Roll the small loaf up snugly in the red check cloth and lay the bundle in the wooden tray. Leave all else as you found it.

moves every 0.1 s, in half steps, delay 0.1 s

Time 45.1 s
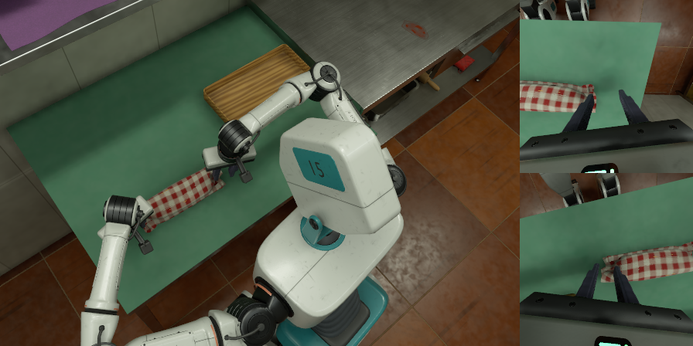C563 R495792396490599512404494472046e557736438 L435793349487598516432503427064e442740266

R446486485486556502500 L443450422501520508500
R442494484483562502515 L450458433501516508500
R439496484483564502500 L461468448501512506500
R436498485483564502516 L474480468500508503500
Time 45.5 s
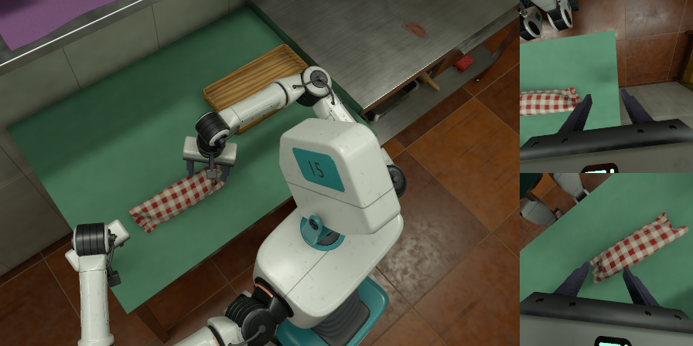C563 R481789392493600504402493521081e548734430 L422782332485597521422501438070e448746251

R436498485485564504500 L486488485499504502500
R438496486485562504507
R441496486485560504500
R447496488486552505500
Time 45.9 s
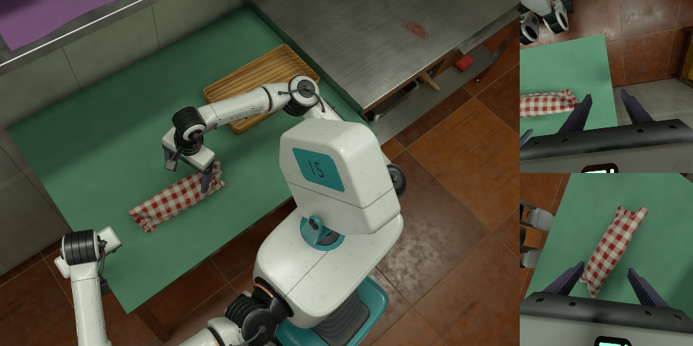C563 R470788390492600496419496559104e543734424 L421780330485597521420500439070e448746250

R456496489489542504500
R470498493493528502500 L500500500
R487500498497512500500
R497500500
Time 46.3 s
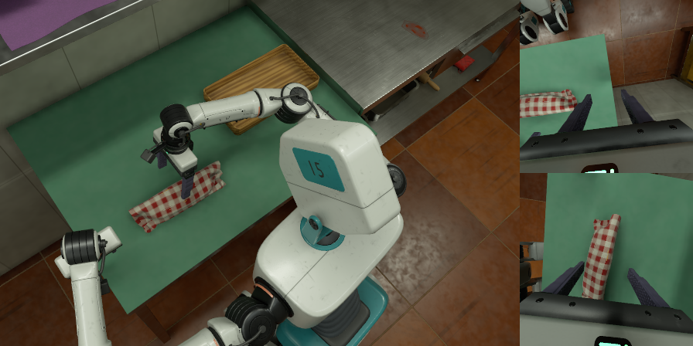C563 R461788388489599492439500579104e538735419 L421780330485597520421500439070e448746250

hold
hold
R506504492499502502500
R513512482499506502500
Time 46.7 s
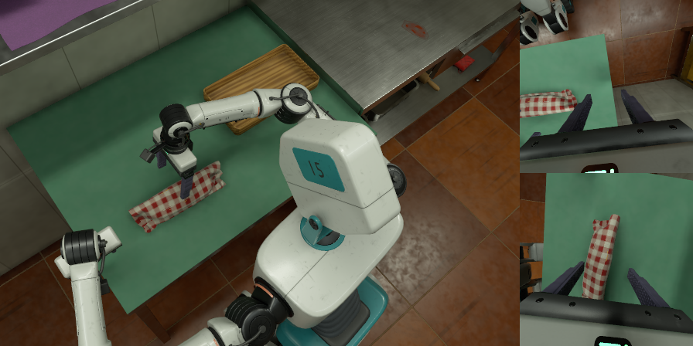C563 R461788387489599492439500579104e538735419 L421780330485597520421500439070e448746250

R517526480500508500500
R517542480500506500493
R511556486500504500500
R504560495500502500477
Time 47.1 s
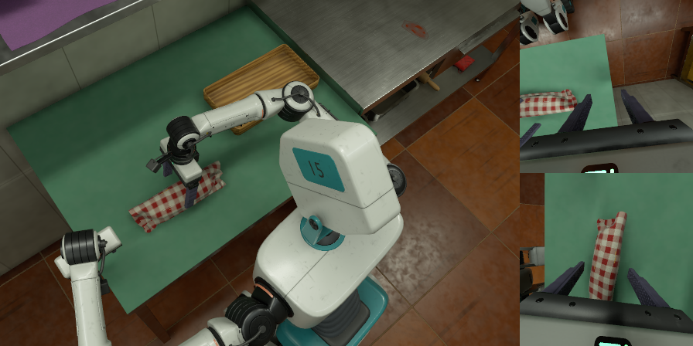C563 R465796383488599492443500582104e539738423 L421780330485597520421500439070e448746250

R501556498
R500546500
R500530500
R500518500
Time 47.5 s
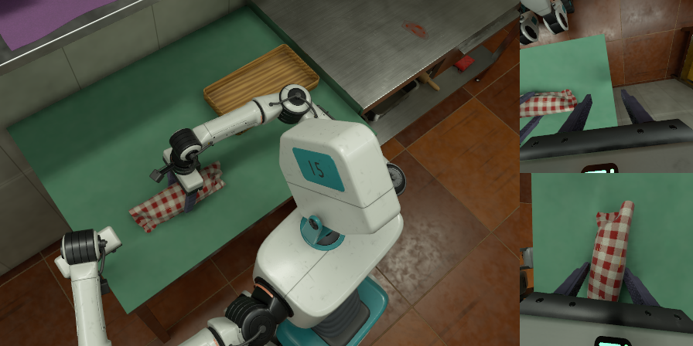C563 R465806383488599492443500582081e539743424 L421780330485597520421500439070e448746250

hold
R500502500
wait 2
R500500500500500500497
R500500500500500500496
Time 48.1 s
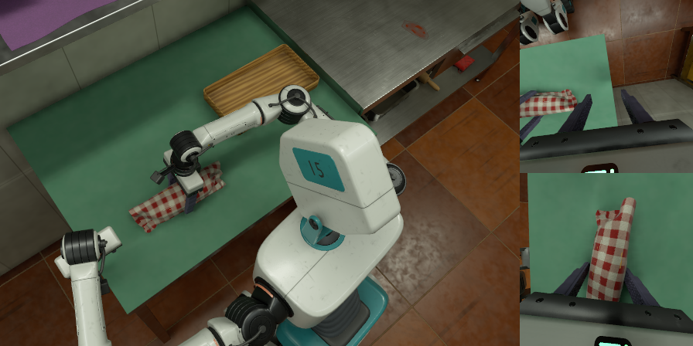C563 R465807383488599492443500582081e539744424 L421780330485597520421500439070e448746250

hold
R500500500500500500497
hold
R500500500500500500497
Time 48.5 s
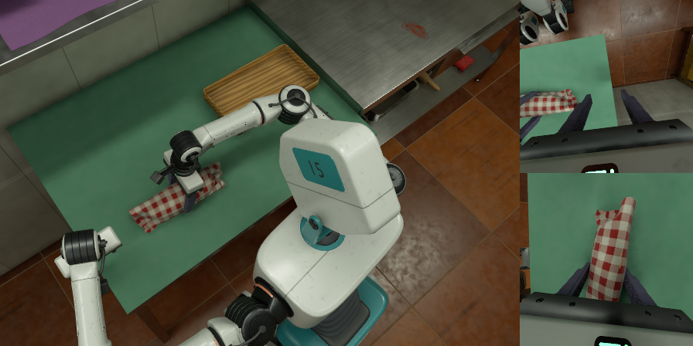C563 R465807383488599492443500582074e539744424 L421780330485597520421500439070e448746250

hold
R500500500500500500497
hold
hold
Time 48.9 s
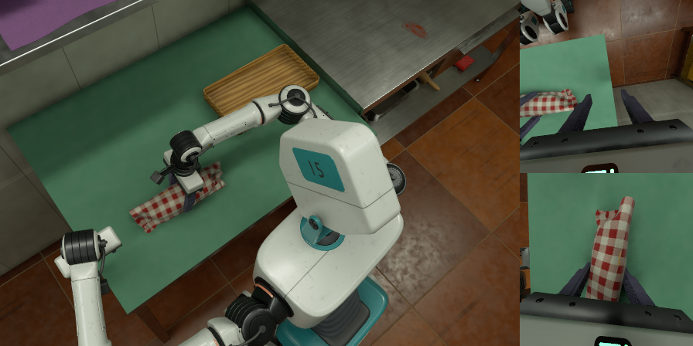C563 R465807383488599492443500582070e539744424 L421780330485597520421500439070e448746250

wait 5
R500492500
R500482500
R502466504
R506452509
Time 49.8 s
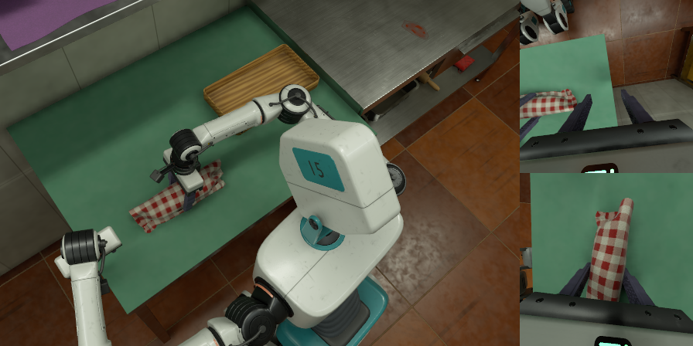C563 R465805383488599492443500582070e539743424 L421780330485597520421500439070e448746250

R510434520
R514424528
R522426544
R530436557502500501500
